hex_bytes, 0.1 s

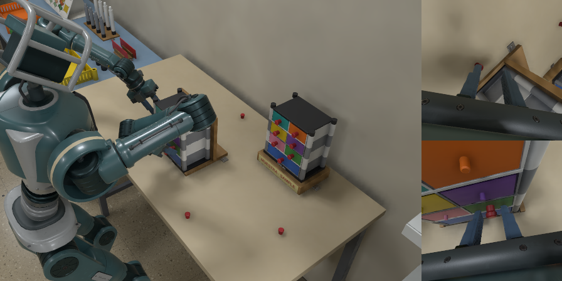R -125 999 1089, 55 73 41, 60 0 -80, 32. L -193 1000 1319, 53 84 -6, 83 -53 -17, 35. Base. Camera 1088, 1 66 75, 100 -2 0

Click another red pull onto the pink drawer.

8007FF7B3800800800B6A7F97F880984170F650ADD800800800
